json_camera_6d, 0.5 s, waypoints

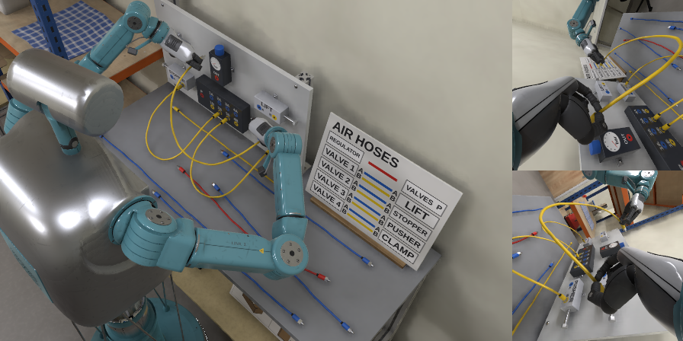R 23 -93 1456, 14 18 97, -62 -75 23, 0, tips 18 36 106, 20 53 108, 7 45 63. L -178 -313 1500, 39 24 89, -77 -46 45, 0, tips 17 -35 106, 20 -50 108, 7 -45 63. Base. Camera 1337, 0 -64 -77
{"right": {"position": [0.023, -0.093, 1.456], "rotation": [-0.768, 0.640, -0.008, -0.624, -0.746, 0.233], "gripper": 0.000, "thumb": [0.018, 0.036, 0.106], "index": [0.020, 0.053, 0.108], "middle": [0.007, 0.045, 0.063]}, "left": {"position": [-0.178, -0.313, 1.500], "rotation": [-0.515, 0.857, -0.004, -0.765, -0.457, 0.454], "gripper": 0.000, "thumb": [0.017, -0.035, 0.106], "index": [0.020, -0.050, 0.108], "middle": [0.007, -0.045, 0.063]}, "base": [0.000, 0.000, 0.000]}

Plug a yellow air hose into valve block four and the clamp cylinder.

{"right": {"position": [0.023, -0.085, 1.466], "rotation": [-0.768, 0.640, -0.008, -0.624, -0.746, 0.233], "gripper": 0.000, "thumb": [0.018, 0.042, 0.103], "index": [0.020, 0.048, 0.105], "middle": [0.007, 0.044, 0.063]}, "left": {"position": [-0.178, -0.306, 1.511], "rotation": [-0.519, 0.855, -0.007, -0.766, -0.461, 0.448], "gripper": 0.000, "thumb": [0.019, -0.040, 0.104], "index": [0.021, -0.044, 0.104], "middle": [0.007, -0.045, 0.063]}, "base": [0.000, 0.000, 0.000]}
